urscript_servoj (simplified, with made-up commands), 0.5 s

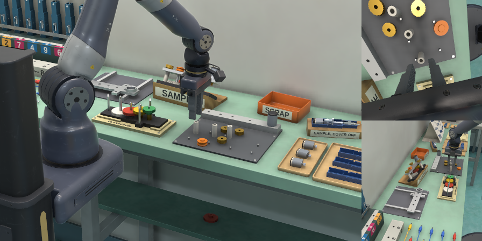R joints 31 32 101 0 47 59, 396 -198 66, 0 1 -100, -100 0 0, 29. Torso joints 561. Base. Camera -1055 -851 782, 82 39 -42, 44 -90 1
servoj([0.5362, 0.5507, 1.7702, 0.0071, 0.8235, 1.0321])
rq_move(188)
set_torso([0.561])
set_base([0.000, 0.000, 0.0000])

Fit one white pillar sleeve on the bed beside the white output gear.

servoj([0.5418, 0.5693, 1.7673, 0.0022, 0.8051, 1.0296])
set_base([0.000, 0.000, 0.0002])
